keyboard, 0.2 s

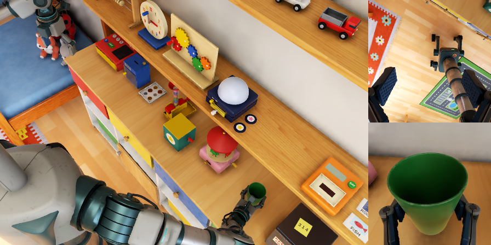R 332 1293 525, 58 30 76, 79 1 -61, 65. L -421 803 862, 0 100 0, 92 0 -39, 96. Base. Camera 1365, 2 82 57, 100 -2 0

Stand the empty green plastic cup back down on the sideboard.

R> d11 f17 s4 x9
